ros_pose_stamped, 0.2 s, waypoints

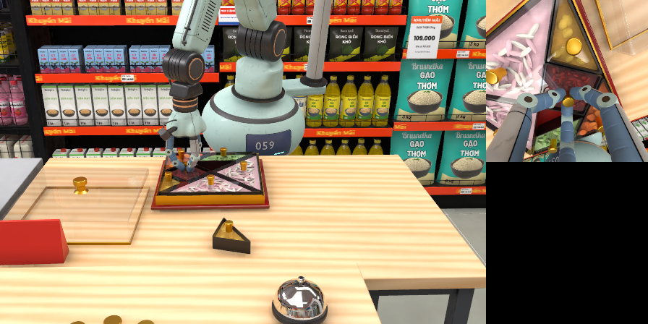R 267 -292 876, -2 1 -100, -97 -24 2, 8, tips 0 -10 146, 11 6 146, -11 6 146. Base. Camera 1453 -523 1414, -87 28 -40, 30 95 0
pose: {position: {x: 0.2668, y: -0.2920, z: 0.8761}, orientation: {x: 0.788, y: -0.616, z: -0.011, w: 0.006}}
gripper: {position: 0.0082}
thumb: {thumb_x: 0.0000, thumb_y: -0.0104, thumb_z: 0.1457}
index: {index_x: 0.0115, index_y: 0.0064, index_z: 0.1459}
middle: {middle_x: -0.0109, middle_y: 0.0065, middle_z: 0.1462}
base: {forward: 0.0000, left: 0.0000, turn_left: 0.000}

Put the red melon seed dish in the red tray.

pose: {position: {x: 0.2669, y: -0.2922, z: 0.8760}, orientation: {x: 0.788, y: -0.616, z: -0.012, w: 0.006}}
gripper: {position: 0.0000}
thumb: {thumb_x: 0.0000, thumb_y: 0.0015, thumb_z: 0.1396}
index: {index_x: -0.0062, index_y: -0.0034, index_z: 0.1352}
middle: {middle_x: 0.0074, middle_y: -0.0036, middle_z: 0.1347}
